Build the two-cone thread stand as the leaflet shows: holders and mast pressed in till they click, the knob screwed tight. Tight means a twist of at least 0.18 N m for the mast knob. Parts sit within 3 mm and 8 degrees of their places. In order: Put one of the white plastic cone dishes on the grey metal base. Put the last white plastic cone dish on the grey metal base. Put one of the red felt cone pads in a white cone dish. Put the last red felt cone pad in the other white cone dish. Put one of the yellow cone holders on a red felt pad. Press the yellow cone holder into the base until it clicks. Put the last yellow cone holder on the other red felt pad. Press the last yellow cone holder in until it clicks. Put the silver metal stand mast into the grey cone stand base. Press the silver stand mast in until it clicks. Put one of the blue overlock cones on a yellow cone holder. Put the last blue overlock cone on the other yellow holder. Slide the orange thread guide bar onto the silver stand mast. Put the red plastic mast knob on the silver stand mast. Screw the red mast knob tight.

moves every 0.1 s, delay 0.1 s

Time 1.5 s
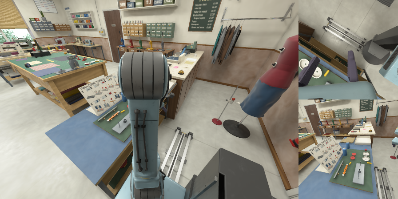C536 R527611374556582509520497402072e497522303 E441536

hold
R499502504500498500500
R498505510501496500500
R496510522502492501500
R493516535502487502500
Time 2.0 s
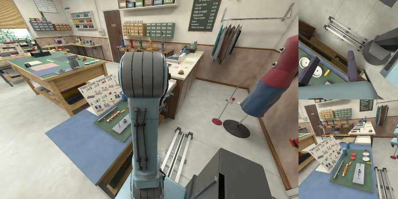C536 R526614379555582514526499404072e497523307 E441536

R491522545502483502500
R489526549503481502478
R489528551504479502500
R489530551504479503466
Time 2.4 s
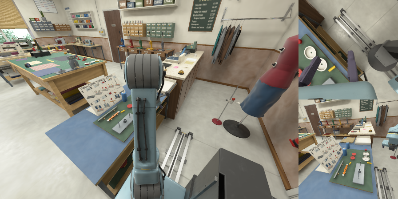C536 R522624400547583531552503414057e496528323 E441536

R489531551504479503500
R488532552504478503476
R488531550504478503500
R489530547504480503500
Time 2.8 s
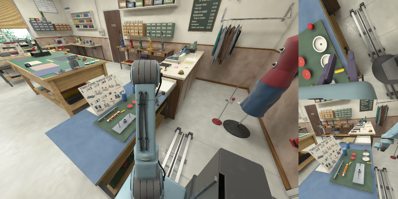C536 R517638422531582548575510435020e497537341 E441536

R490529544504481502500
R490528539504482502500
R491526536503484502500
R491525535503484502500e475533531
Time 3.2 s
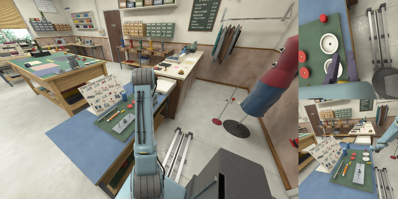C536 R512650439514581558589515458020e492550356 E441536

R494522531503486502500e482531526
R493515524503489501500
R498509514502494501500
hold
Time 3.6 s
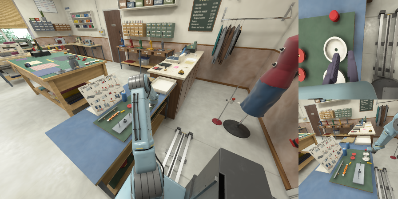C536 R510657449503579562595518473020e488559364 E441536

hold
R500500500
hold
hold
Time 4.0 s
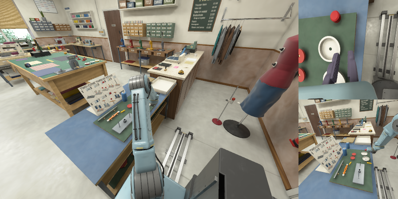C536 R510658450503578562595518473020e488560364 E441536

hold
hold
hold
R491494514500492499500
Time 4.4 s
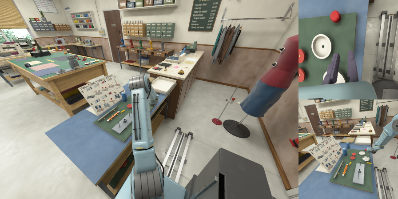C536 R510658450503578562595518473020e488560364 E441536

R482491528501484499500
R480498531502483500500
R482508526501485500500
R489507515501490500500
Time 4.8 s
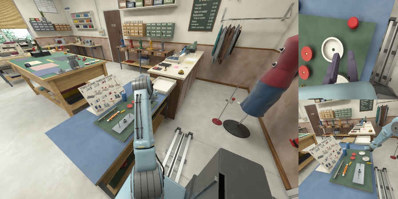C536 R502657461489577562598517496020e491566369 E441536

R497503505
hold
hold
R499505503
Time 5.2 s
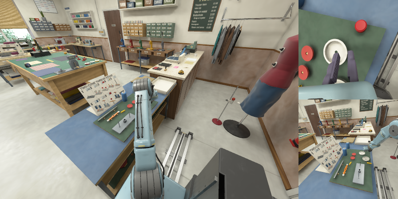C536 R501658463487577562599517499020e491567370 E441536

R498510507
R496515508
R496516507
R495512504
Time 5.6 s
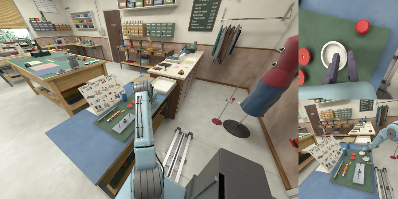C536 R500663466487577562599517499020e491572373 E441536

R495507502500500500480
R496502500
hold
R500500500
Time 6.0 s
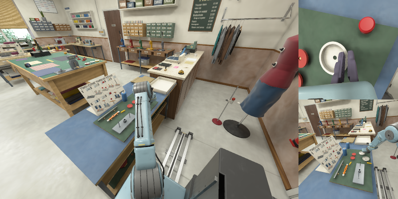C536 R498665466487577562598517499005e490573374 E441536

hold
hold
R500499500
R500492500
R499482499
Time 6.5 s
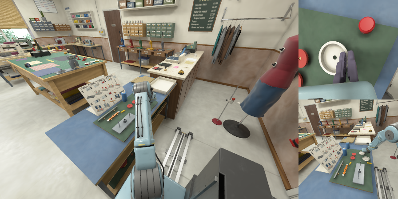C536 R498665466487577562599517499005e490573373 E441536

R496469495500498500500
R492461488500496500500
R485466475500495500500
R477476464500494500500
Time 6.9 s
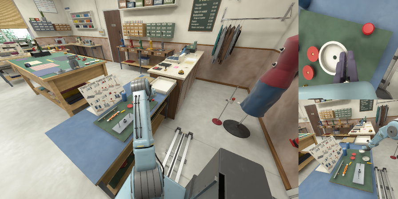C536 R496651462485577562598517503005e488561365 E441536

R471485456499494500500
R469489452499494500500
R468490450500494500500
R468490449500493500500
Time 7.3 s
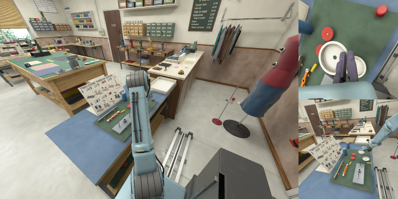C536 R483644443479577560598517512005e486547352 E441536

R468490449499493500500
R469492451499494500500
R472498457500495500500
R478504465500495500500
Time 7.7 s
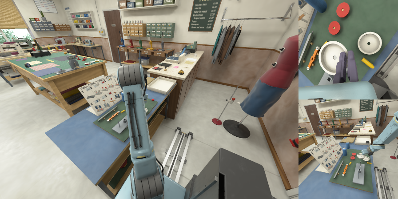C536 R470640422474577558596517521005e480538339 E441536

R488505481
R496502494
hold
hold
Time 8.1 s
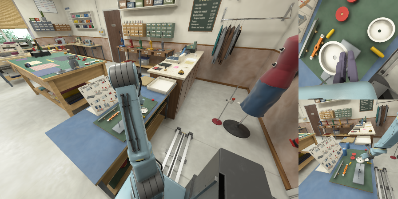C536 R465642415472577557596517524005e478537337 E441536

R500505500501500499500
R499512500501500497500
R498520501
R499526500501500499500
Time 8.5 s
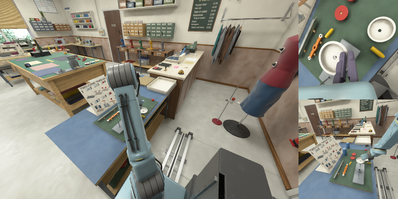C536 R465645415474578557596514525005e473540340 E441536

R501528500
R500526500
R500521500
R500515500
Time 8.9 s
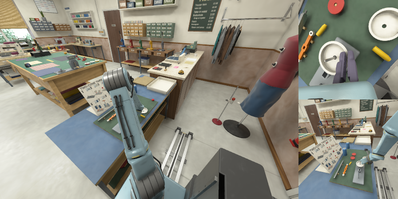C536 R465657415474577558596514524005e466548346 E441536

R500511500
R500508500500500500510
R500504500500500500509
R500501500
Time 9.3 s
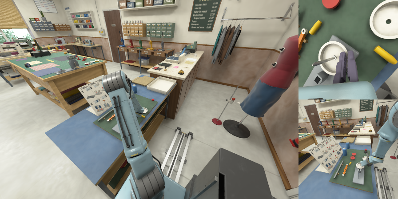C536 R465662415474577558596514525015e464550349 E441536

hold
hold
hold
R502493500
R506486499500501500500
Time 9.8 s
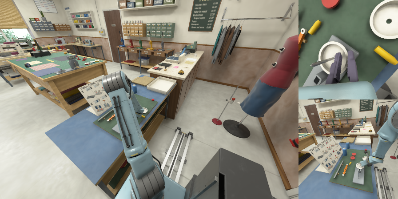C536 R465661415474577558596514525015e465550348 E441536

R513478498500503500500
R520476499499507500505
R535484511498515501500
R546497524498522502500
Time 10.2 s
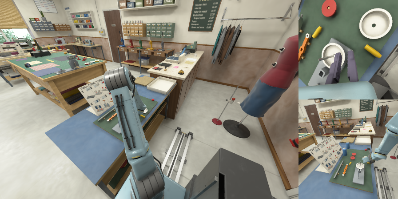C536 R475652416481578560598515512020e472543344 E441536

R550508530498524502500
R548512527499524501500
R538513521499519500500
R524512514499513500500
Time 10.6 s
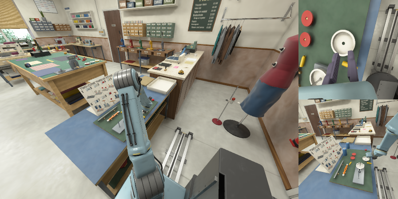C536 R494656427499579561596517479020e476549352 E441536

R513507507500507500500
hold
hold
R499500500500500500500
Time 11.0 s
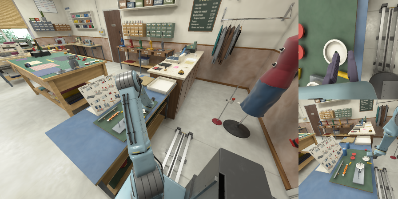C536 R498658429503579561595517473020e476551355 E441536

R500501500
R500505503
R499511506
R498515508e501512512
R497517507e500513513
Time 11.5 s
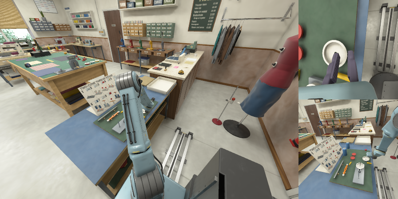C536 R497661431503579561595517473020e476555358 E441536

R497512505e496510509
R494507503500499501480e494507504
Re497503501
R499501500500500500500
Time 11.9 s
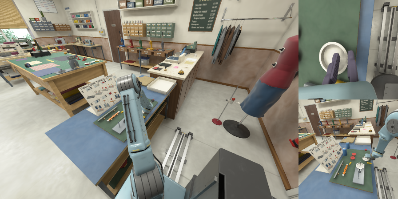C536 R496666433502579561595518474018e474558360 E441536

R500500500
hold
hold
R500499499
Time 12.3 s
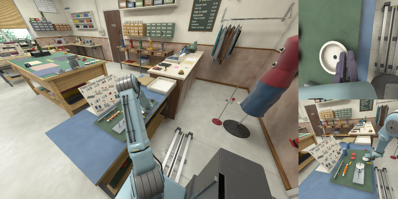C536 R495666433502579561595518474005e474558360 E441536

R500492499
R497482497500499500500
R490470490500495500500
R481461483500492500500
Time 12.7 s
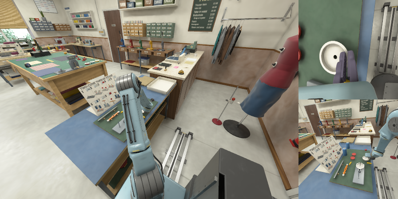C536 R494661431501579561595517475005e476552355 E441536

R475459477500490500500
R472462473499489500500
R468469469499488500500
R465476466500489501500
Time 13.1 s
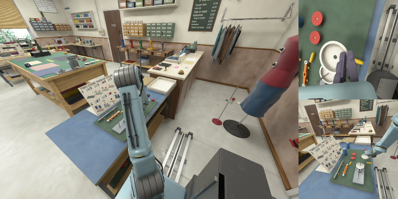C536 R483643421492579560598517490005e480537338 E441536

R460484463500489501500
R459490460500488500500
R459497460500488500500
R461502462499489500500
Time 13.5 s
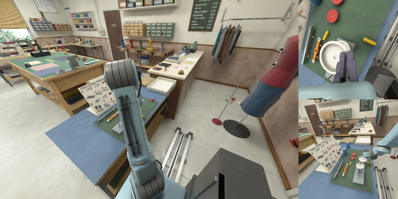C536 R466637404482579558598517508005e476531325 E441536

R464508465499490500500e484498484
R469512469500491500500e482501490
R476512477500493500500
R485508485500496500500
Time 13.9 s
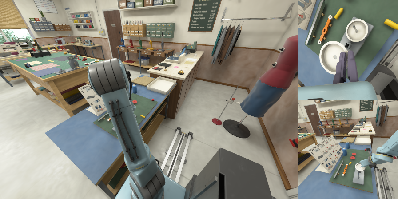C536 R451641390473579555596517522005e468531319 E441536

R493504493
hold
hold
hold
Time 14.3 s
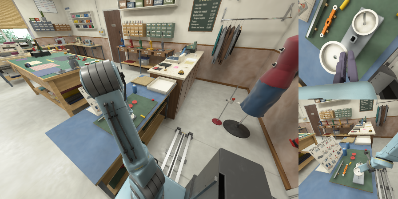C536 R449642387472580554596517524005e466531319 E441536

R500506499
R500513499
R499521499501500500500
R499525500
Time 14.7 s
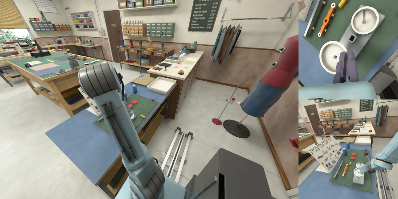C536 R448648387472579554596517524005e461535322 E441536

R500527500
R501526500
R500520500
R500515500
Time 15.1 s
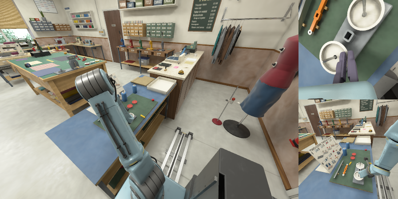C536 R448659387472579554596517524005e452543329 E441536

R500510500
R500508500500500500510
R500504500500500500509
hold
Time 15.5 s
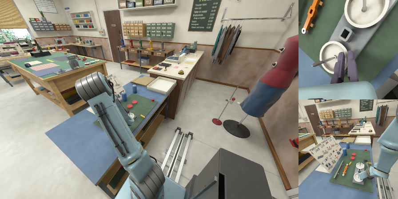C536 R448662387472579554596517524015e450546332 E441536

hold
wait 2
R503493500
R505485499
R507473495
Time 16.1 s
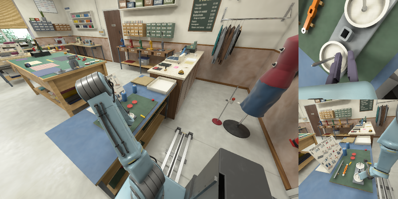C536 R449660387472579554596517524015e453543330 E441536

R506465492
R504463494
R502469498
R500483500
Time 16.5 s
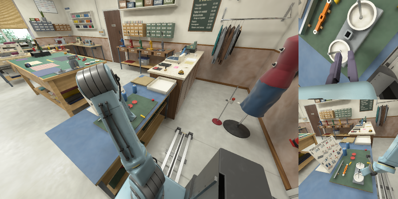C536 R451646384472579555595517524015e465532318 E441536

hold
hold
hold
hold
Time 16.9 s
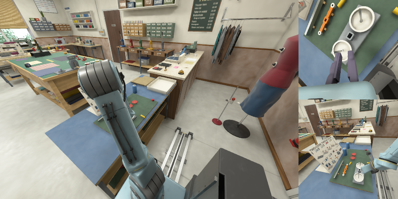C536 R451643384472579554596517524015e466531317 E441536

B500497500
B500491500
B500483500
B500477500
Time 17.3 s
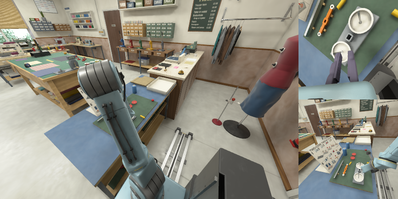C536 R451643384472579555596517524015e466531317 E441536

B500471500
B500465500
B500459500
B500453500
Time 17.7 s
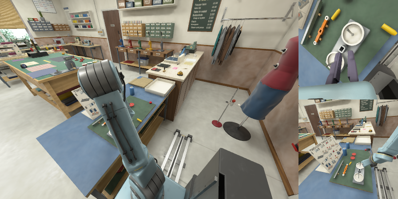C536 R451643384472579555596517524015e466531317 E441536

B500448500
B500444500
B500441499
B500437499
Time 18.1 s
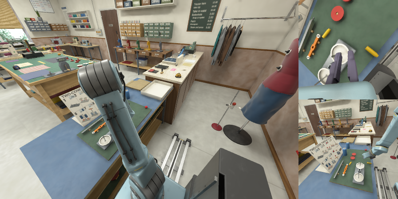C536 R451643384472579555596517524015e466531318 E441536

R501500501 B500435500
B500432500
B500431500
B500430500
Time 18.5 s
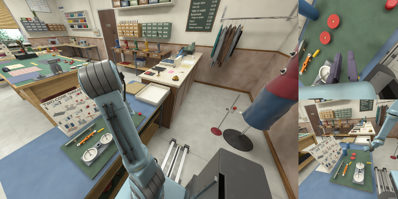C536 R451643384472579554596517524015e466531317 E441536

B500430500
B500429500
B500431500
B500433500
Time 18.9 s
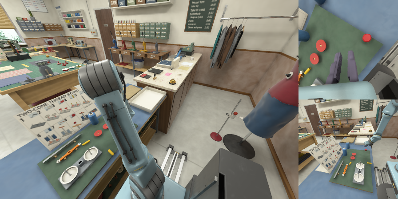C536 R451643384472579554596517524015e466531317 E441536

B500435499
B500437499
B500440500
B500445500
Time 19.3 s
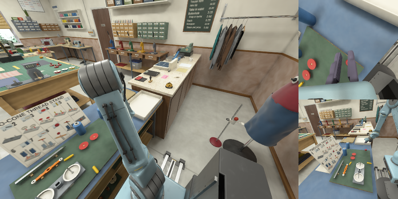C536 R451643384472579554596517524015e466531317 E441536

B500450500
B501455500
B501459500
B499466500
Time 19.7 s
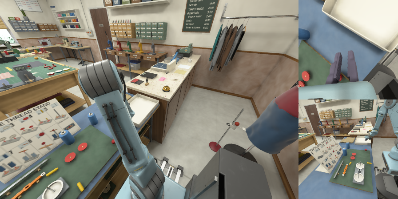C536 R452643384472579554596517524015e466531317 E441536

B499472500
B501478500
B501484500
B500492500
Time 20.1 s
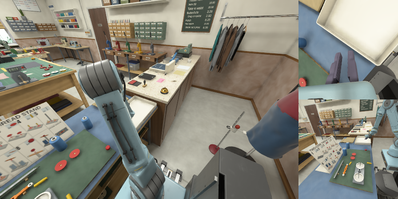C536 R452643384472579554596517524015e466531317 E441536

hold
hold
hold
hold
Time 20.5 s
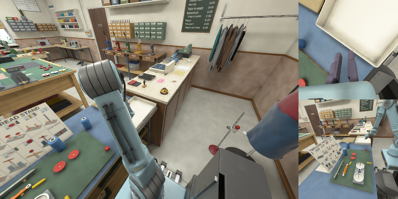C536 R451643384472579554596517524015e466531317 E441536

hold
E504501
E520503
E547507
E579511
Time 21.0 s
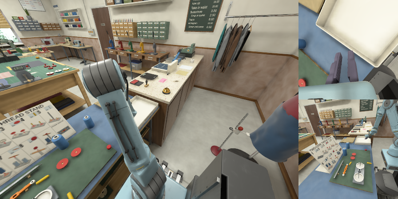C536 R463643388476579556597517517015e473531320 E445537

E610515
E634518
E650521
E656522
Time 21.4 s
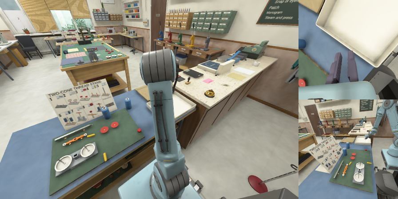C540 R548641385508579561592517466015e522529321 E475541

E654522
E642520
E622517
E593513
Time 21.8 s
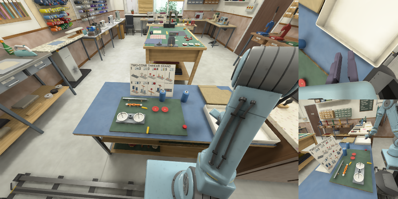C546 R635639321545579542550517415015e575527288 E515547

E559508
hold
hold
hold
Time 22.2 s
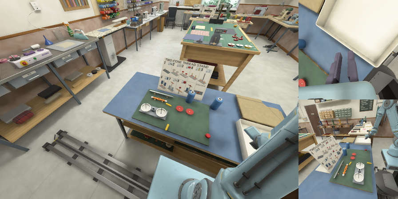C547 R647639300550579535537517409015e582527276 E523548

hold
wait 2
R496500505500497500500
R490500512499493499500
R481500523499487498500
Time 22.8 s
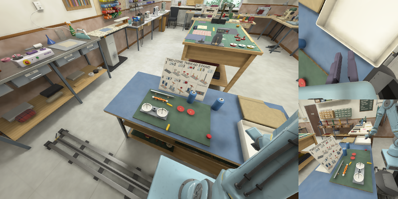C547 R646639301549579536539517410015e581527277 E523548

R473501534499482498500
R468503541498478498500
R465505544497476498523
R462506546498474497500
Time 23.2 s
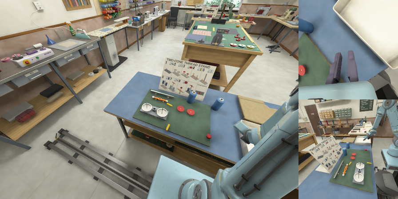C547 R634640316540579547563513424015e577527281 E523548

R461507546498474497537
R462509546498474497500
R462509546498474497529
R463510544498474498500
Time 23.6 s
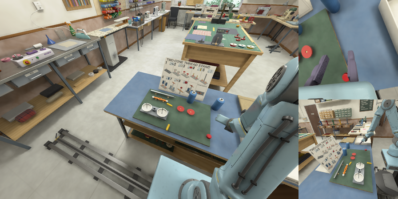C547 R617643336524579557588507454057e573530289 E523548

R464510542498475498500
R467511539498477498500
R468512537498478498500
R471512533498480498500
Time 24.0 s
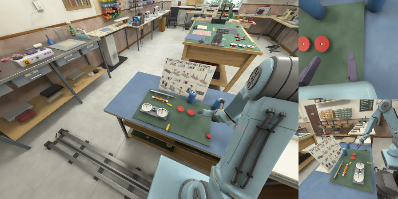C547 R602648355505580559599502488069e572535298 E523548

R476511528499483498500
R483508519500488499500
R490505512500493500500e504505505
R495501505500497500500e504502501
